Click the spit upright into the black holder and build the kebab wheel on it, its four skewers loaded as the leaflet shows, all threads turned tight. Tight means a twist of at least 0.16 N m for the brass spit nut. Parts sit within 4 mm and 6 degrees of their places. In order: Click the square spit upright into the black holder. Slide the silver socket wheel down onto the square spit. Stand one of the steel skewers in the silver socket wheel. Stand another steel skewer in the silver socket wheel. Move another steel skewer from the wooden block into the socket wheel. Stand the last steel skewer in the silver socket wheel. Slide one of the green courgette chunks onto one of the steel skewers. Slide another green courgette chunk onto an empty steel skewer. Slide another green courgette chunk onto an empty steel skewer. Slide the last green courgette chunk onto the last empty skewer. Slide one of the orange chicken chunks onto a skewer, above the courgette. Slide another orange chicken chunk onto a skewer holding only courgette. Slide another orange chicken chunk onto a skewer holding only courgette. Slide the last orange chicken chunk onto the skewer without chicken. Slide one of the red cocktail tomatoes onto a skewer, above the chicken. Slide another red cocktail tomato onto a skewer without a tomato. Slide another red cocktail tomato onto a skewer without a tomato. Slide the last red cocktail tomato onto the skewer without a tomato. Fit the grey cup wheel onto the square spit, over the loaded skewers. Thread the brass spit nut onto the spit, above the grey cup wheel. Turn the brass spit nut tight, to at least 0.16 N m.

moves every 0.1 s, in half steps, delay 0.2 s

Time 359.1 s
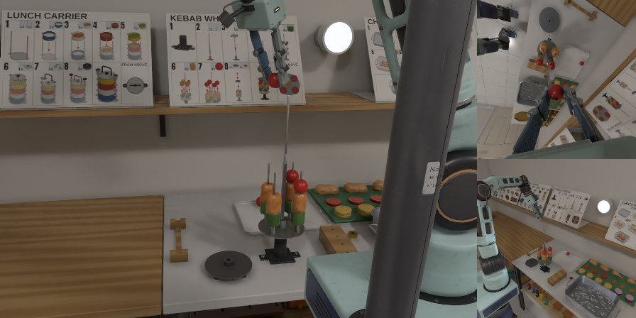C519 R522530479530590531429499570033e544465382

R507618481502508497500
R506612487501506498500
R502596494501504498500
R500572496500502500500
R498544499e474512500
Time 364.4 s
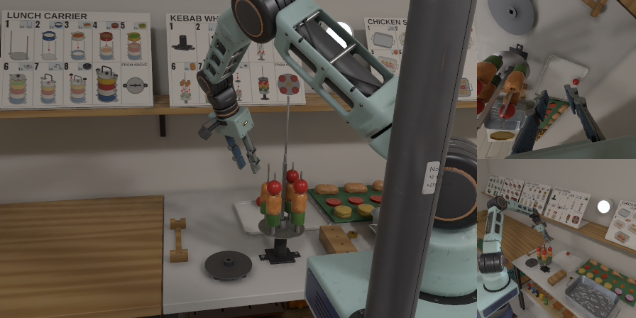C519 R508594512530589536424500565041e512494410

R526570597510482495500
R529572599510482495500
R529574599512482496500
R529574596512482496500
R525570584511484498500
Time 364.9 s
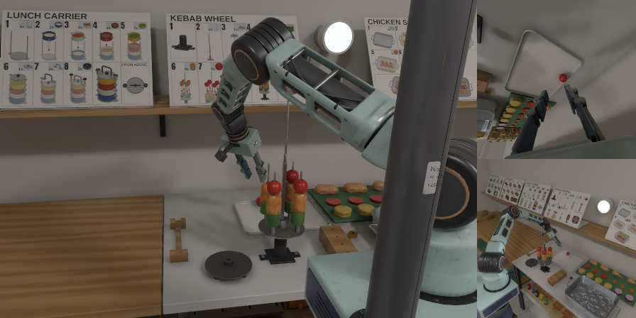C519 R515612539529584547415500552041e512513429

R523568576509484496500
R516550553508488498500
R509534527504492500500
R505518510
R501506503502498501500
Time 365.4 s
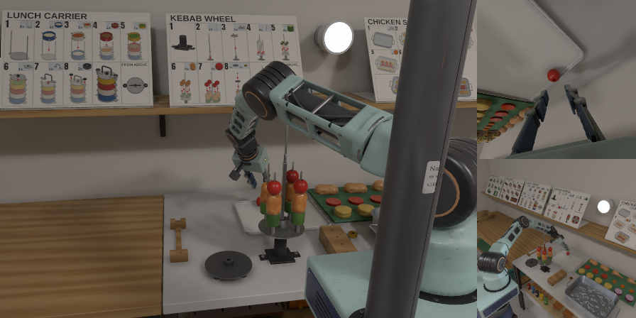C519 R521628558525579556409500542041e517532443

hold
hold
hold
R500516500
R500532500
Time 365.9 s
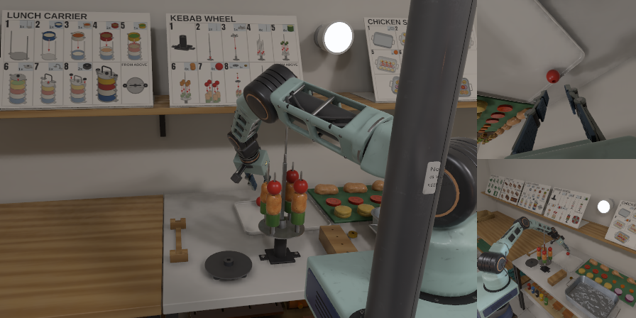C519 R521630559524579557409499540041e518534443

R502546501
R501546503
R500540500
R500526500
R500512500
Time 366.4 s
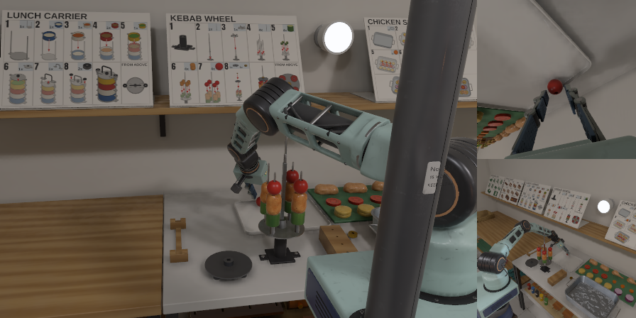C519 R521639559524579557409499541041e518540445

hold
hold
hold
R500500500500498500489
hold
hold
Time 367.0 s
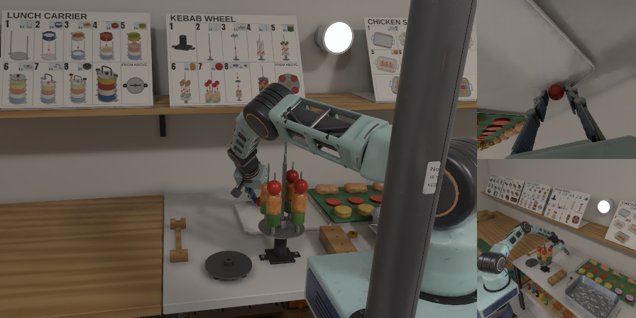C519 R521642559524579557408499540041e518543445

hold
hold
hold
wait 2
R500480500500502500500
R500458493500506500500
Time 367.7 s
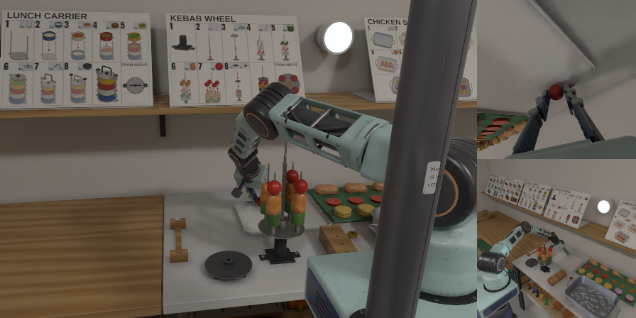C519 R521642559524579557408499540034e518543445

R504442464492522505500
R509436434486538508500
R510434417482544510500
R510434407482548510500
R507430407484548511500
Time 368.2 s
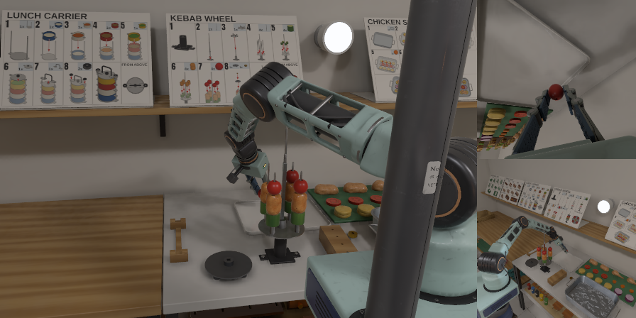C519 R522629550530583547418498557034e516532442

R502426411488548511500
R496416412492548509500
R492410419493546503500
R489404427496542500500
R488402433499538494500
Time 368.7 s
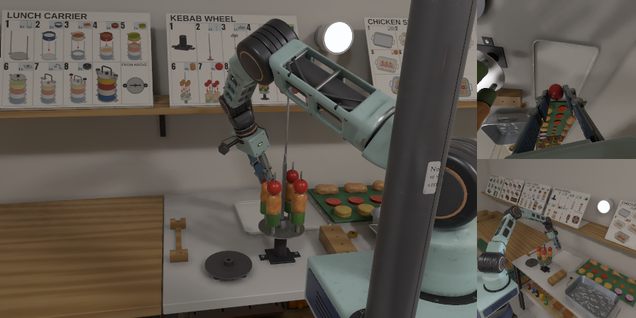C519 R523611528535590526445497584034e514513432

R487400435501536491500
R486400437502534489500
R489400431502530485500
R493406429502528482500e480486454
R498420425501524479500e478490453
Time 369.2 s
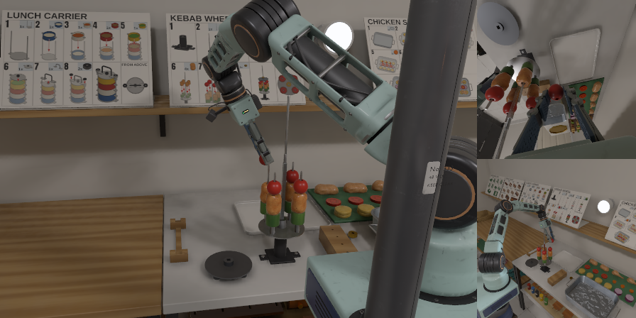C519 R519583507545588511479498598034e512502419

R503442428500520478500
R507472448499516483500
R504494467500512488500
R502504485
R500504496499502497500
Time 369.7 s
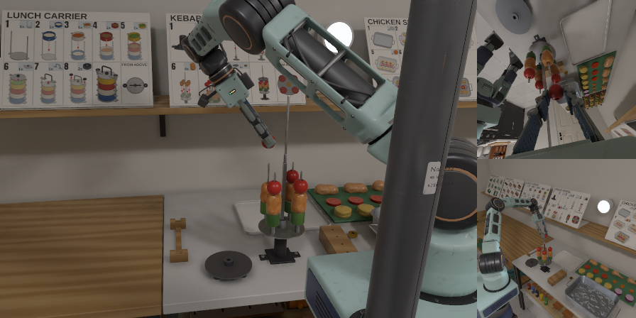C519 R519568491559581503496499600034e508498407

hold
hold
hold
R500516500
R499532502499502502500
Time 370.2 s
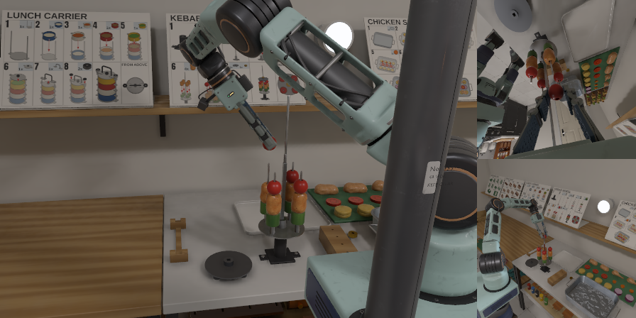C519 R520568489561579502499499600034e507499407

R501540503
R501538503500500500500
R500532500
R498524499
R500512500
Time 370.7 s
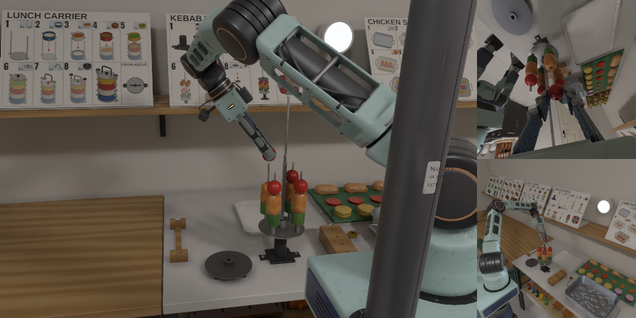C519 R520576489561579501500500600034e505502408

hold
R500500500
hold
R500502500
R500518500
R500536500
R500548500
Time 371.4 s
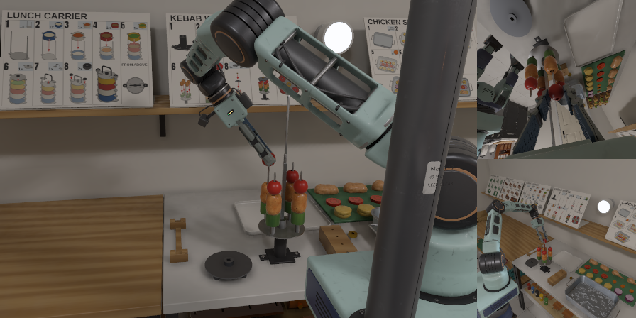C519 R520579489561579501499499600034e504503409

R501548498
R500540500
R498528499
R498514499
hold
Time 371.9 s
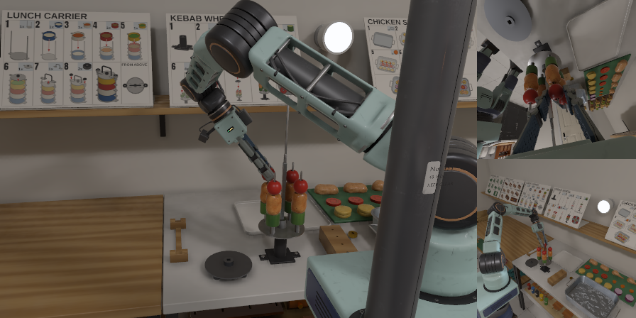C519 R520590489561579501499499600034e502507410

hold
R500500500500500500510
R500500500500500500508
hold
hold
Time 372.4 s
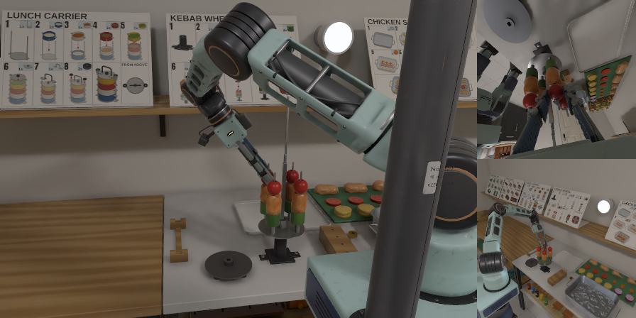C519 R519592489561579501499499600034e502508410

hold
hold
R487484501
R469472497499498502500
R444492481498490506500
R425528462500484512497
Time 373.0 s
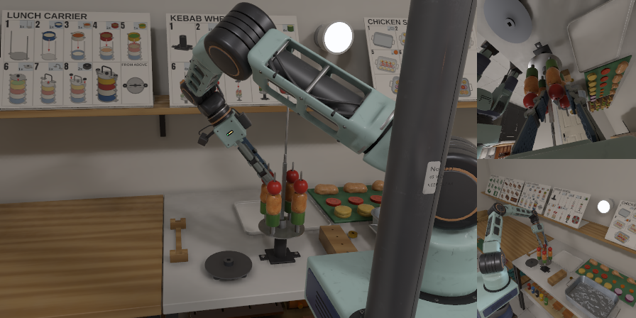C519 R519592489561579501499499600042e502508410

R425564450500486507500
R437590446501490503500
R451602443500496504500
R462602440499500509500
R474600448500500512500
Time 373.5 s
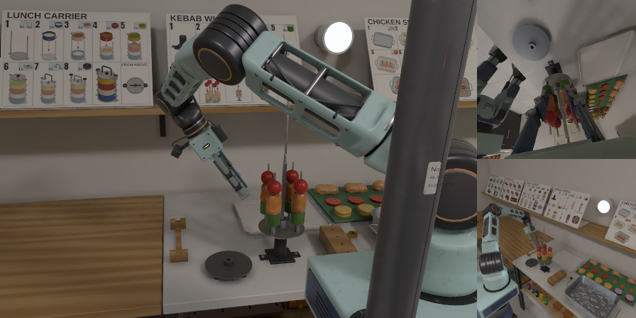C519 R501601479556582507489499599039e497510402

R483592463498500511500
R491570480497500508500
R497544493498500506500
R499520497
R500506500
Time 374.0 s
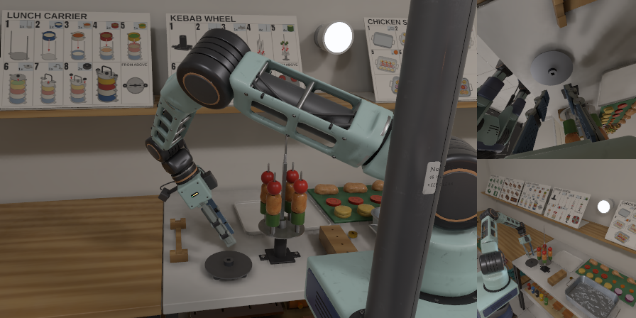C519 R494626468550586506489500599039e492518399

hold
hold
hold
R500514500
R500530500
R500542500
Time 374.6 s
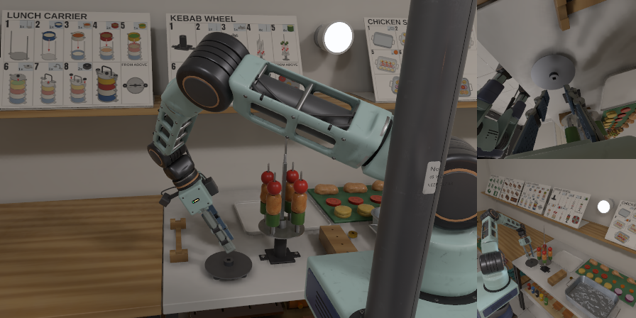C519 R494629467549587506489500599039e492519399

R500544500
R500536500
R500526500
R500512500
hold
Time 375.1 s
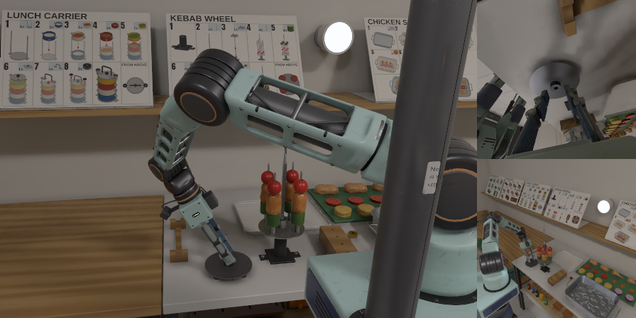C519 R494639468549587506489500599039e490525401

hold
R502500501500500500474
hold
hold
hold
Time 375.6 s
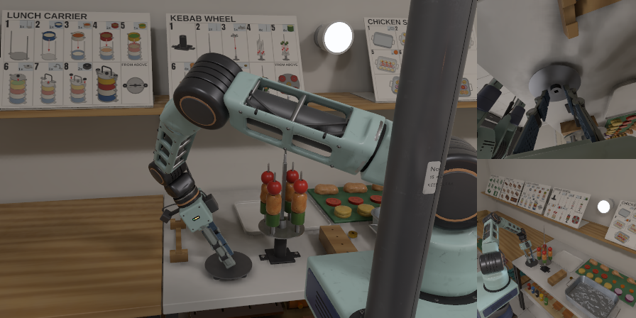C519 R494640468549587506489500599032e490526402

hold
hold
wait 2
R500478500
R500452500
R498416503502500501500
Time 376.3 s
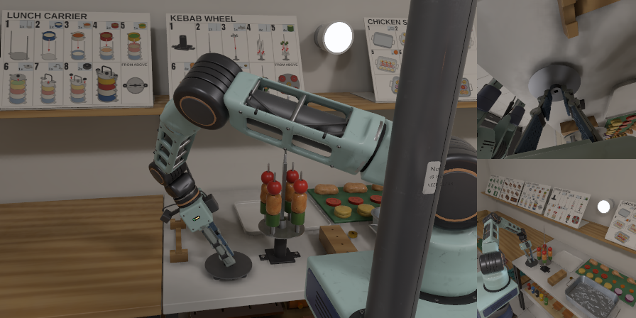C519 R494640468549587506489500599024e490526402

R497388505
R498374506499500502500e523432479
R503376507e526436481
R503378507500500500500
R502376508502500501500
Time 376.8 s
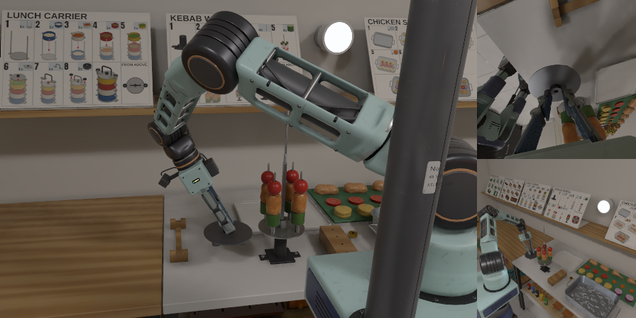C519 R494614469547588506489499599024e495511397

R505378508499500502500
R505376510
R507376511500500500500
R510378511500498500500
R514380509
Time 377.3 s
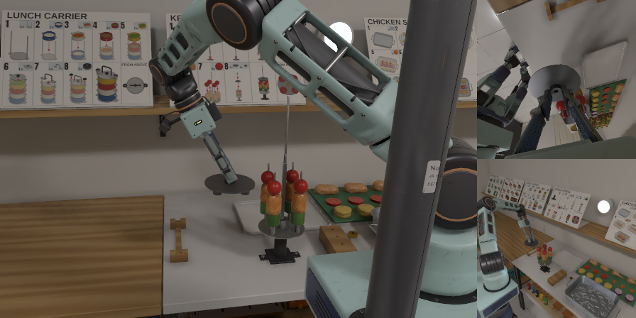C519 R495581471546589506488500599024e504495394

R520378510500498500500
R524378511501498498500
R529382511499498497500
R539386513500496496500
R553390517
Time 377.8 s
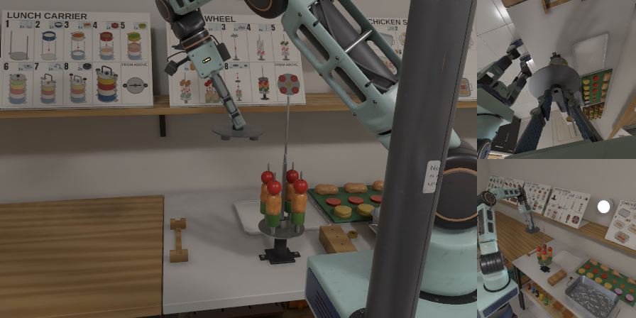C519 R500552473545589507487499599024e514485394

R569402518500498496500
R582416524500500496500
R588446525500502496500
R585472523501504498500
R562496518501504498500e516490501
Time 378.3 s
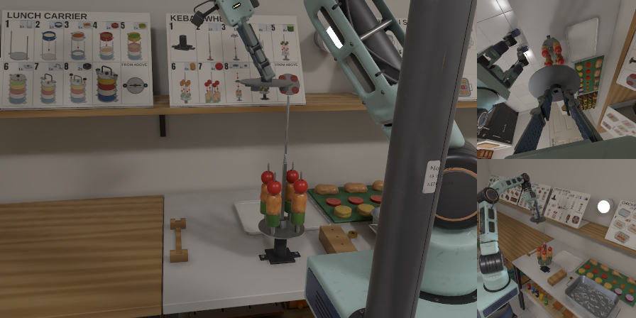C519 R518523479548588508485499599024e524478396

R534510510e504498498
R510510504
hold
hold
hold
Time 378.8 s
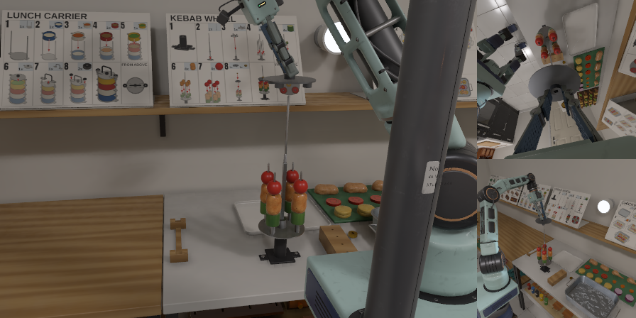C519 R530523482549587507487499599024e528475396

hold
R498510499
R498520499
R498526499
R500526500
R500520500
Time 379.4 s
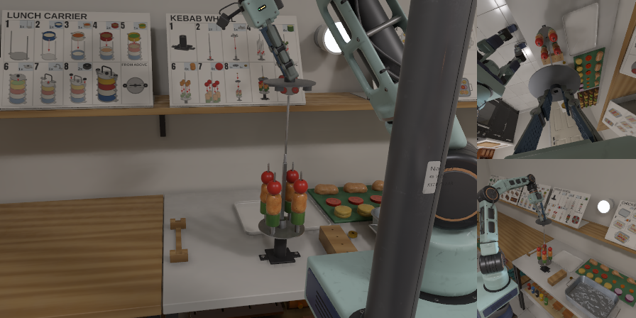C519 R530525482549587507487499599024e528475396

R499514497
R498506499
hold
hold
hold
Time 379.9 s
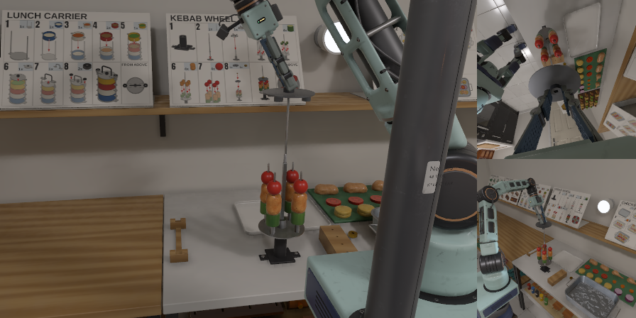C519 R530531482549587507487499599024e527475395

R501516498
R501538498
R498566499
R497588501
R500602500
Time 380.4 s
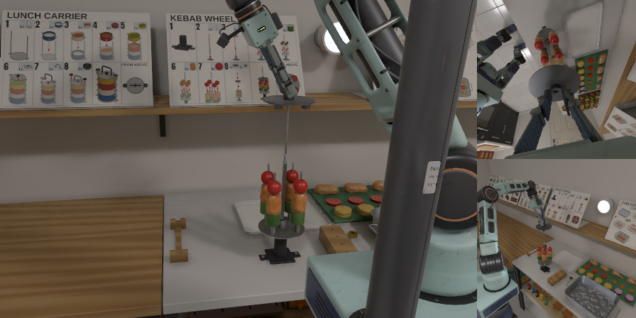C519 R530537482549587507487499599024e527476395

R498604499
R498598499
R500590500
R501572498
R501550498
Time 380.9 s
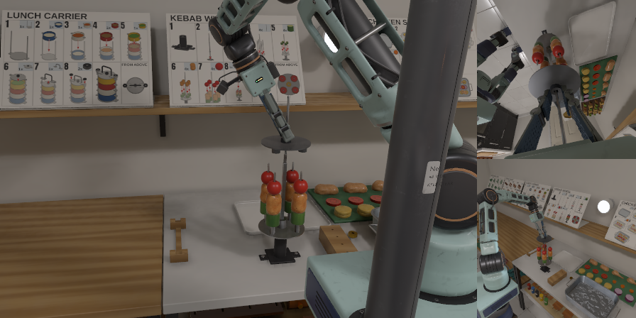C519 R530565482549587507487499599024e521480396

R498534499
R498522499
R498510499
hold
hold
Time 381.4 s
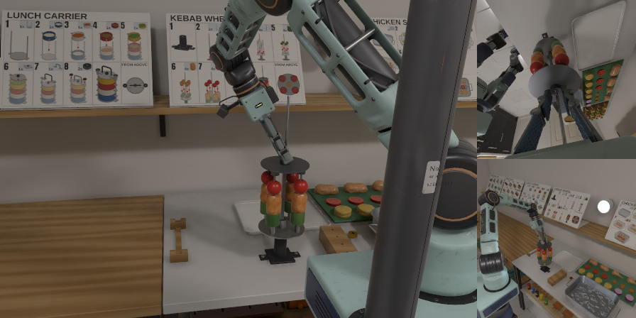C519 R530576482549587507487499599024e517484398

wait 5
R498502499
R498506499
hold
R498500499
hold
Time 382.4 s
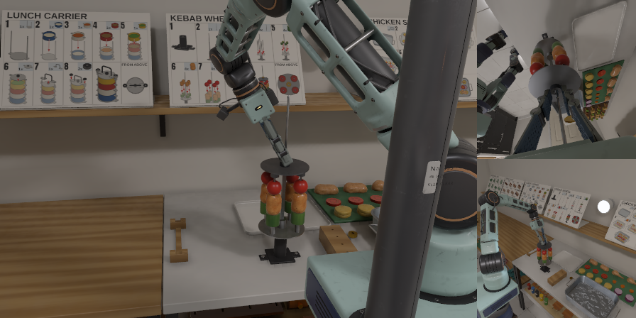C519 R530578482549587507487499599024e516484399

hold
R498500499500502500515
hold
hold
hold
hold
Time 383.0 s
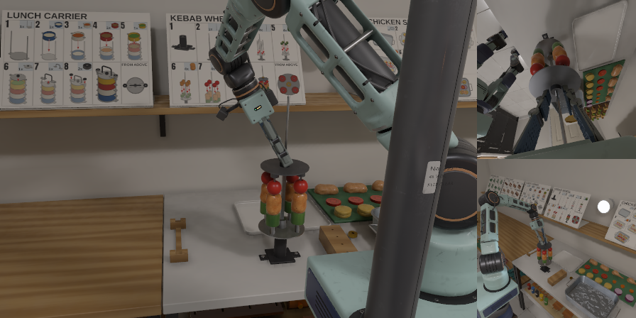C519 R529578482549587507487499599036e516485399

hold
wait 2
R489482498
R476458497500498500500
R464428494500492500500e508486479
R460404491500488500500e514478474
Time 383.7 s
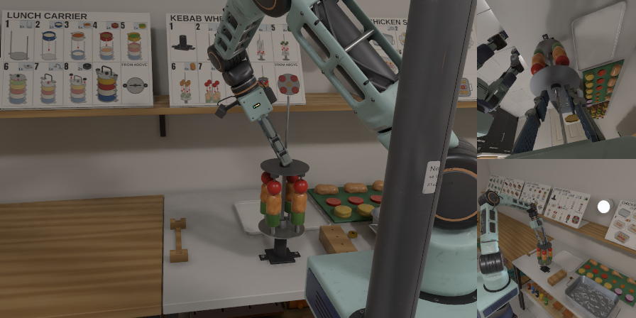C519 R528575482549587507487499599040e516484399

R466386490500482500500
R479378492498474499500
R499380494497468501500
R515378502499462502500
R538386515499454502500
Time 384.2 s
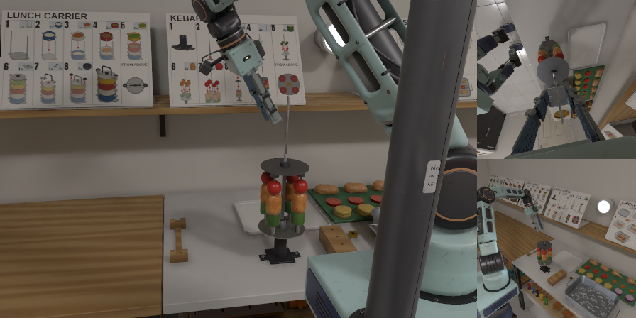C519 R520547480547587515470499595040e523477391

R553396529497448501500
R560422547497448501500
R562446566497448501500
R565476577497448501500
R566500582499446502500
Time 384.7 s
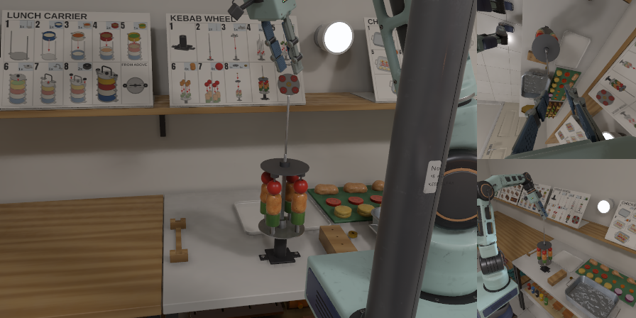C519 R532520487533588533431499572040e545465386

R565534577499446502500
R566560568499448502500
R564582555500452500500
R561596541500456500500
R556606528502462501500
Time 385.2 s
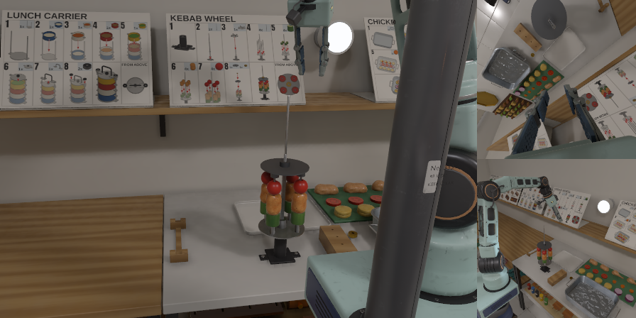C519 R548525506515590542406499535040e555463391

R554612520502464501500
R550614511502466501500e506508532
R547610504502470501500
R543608499503474499500
R542608498503476499500
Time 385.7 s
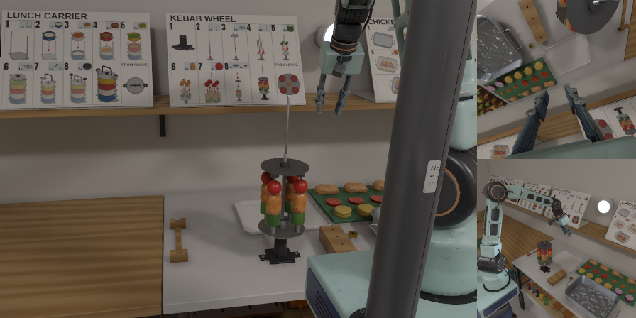C519 R564555514498589545400499497040e558465399

R538604496502476501500
R537600495502476501500
R536602492502478501500
R536604492500478500500e546532562
R534604491500476500500e554538565
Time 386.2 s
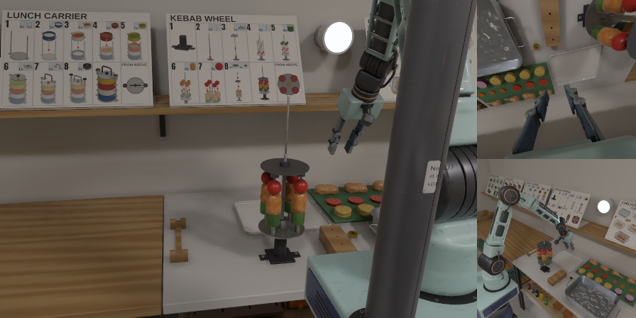C519 R575583514488588546403500474040e565469412

R533606490502476501500e566542563
R535610486502476501500e576550563
R535614486502476501500e584562563
R531610489502476501500e581568556
R525598490502480501500e570566547
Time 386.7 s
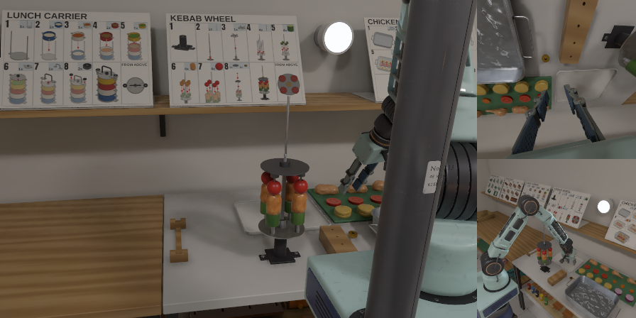C519 R585612511478588543412501453040e581480429

R514574492502484501500e551554535
R507544497502490501500
R502520497
R501506498500498500500
R500500500
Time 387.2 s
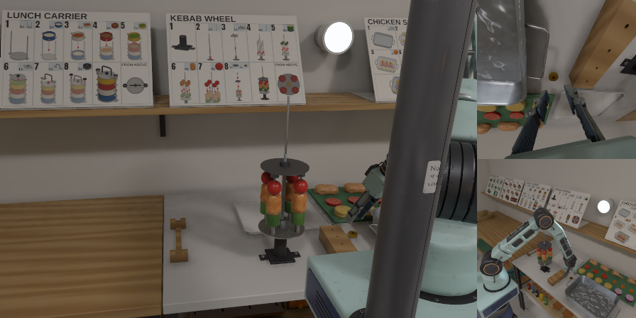C519 R590632510471587540419501441040e597495440

hold
hold
R499514502
R501530503
R501542503
R500544500
